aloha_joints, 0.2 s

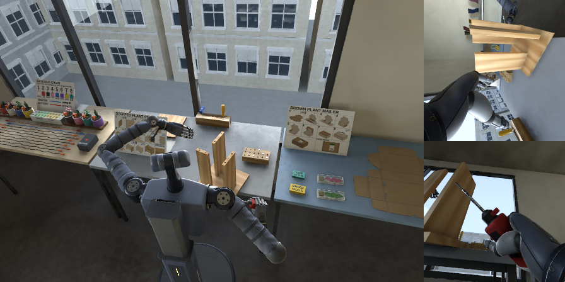R joints -56 49 -2 106 41 76 15, 293 -354 825, 91 40 -9, 21 -26 94, 0, tips 24 33 125, 21 47 113, 6 33 95, -8 32 95, -26 44 104. L joints 104 53 -87 103 -55 49 93, 548 97 1085, 64 -33 -70, 44 90 -2, 96, tips 15 10 123, 21 -103 125, 4 -104 125, -13 -104 121, -28 -102 103. Torso joints 610. Base. Camera -723 -386 2225, 72 18 -67, 17 -98 -8
[1.816, 0.925, -1.520, 1.806, -0.952, 0.858, 1.626, 1.00, 0.015, 0.010, 0.123, 0.021, -0.103, 0.125, 0.004, -0.104, 0.125, -0.013, -0.104, 0.121, -0.028, -0.102, 0.103, -0.980, 0.861, -0.040, 1.846, 0.722, 1.324, 0.267, 0.00, 0.024, 0.033, 0.125, 0.021, 0.047, 0.113, 0.006, 0.033, 0.095, -0.008, 0.032, 0.095, -0.026, 0.044, 0.104, 0.610, 0.000, 0.000, 0.000]

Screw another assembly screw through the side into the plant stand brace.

[1.816, 0.926, -1.519, 1.807, -0.951, 0.858, 1.625, 1.00, 0.015, 0.010, 0.123, 0.021, -0.103, 0.125, 0.004, -0.104, 0.125, -0.013, -0.104, 0.121, -0.028, -0.103, 0.103, -1.036, 0.910, 0.125, 1.940, 0.803, 1.196, 0.142, 0.00, 0.020, 0.054, 0.119, 0.019, 0.033, 0.104, 0.006, 0.026, 0.078, -0.006, 0.025, 0.085, -0.017, 0.036, 0.098, 0.610, 0.000, 0.000, 0.000]
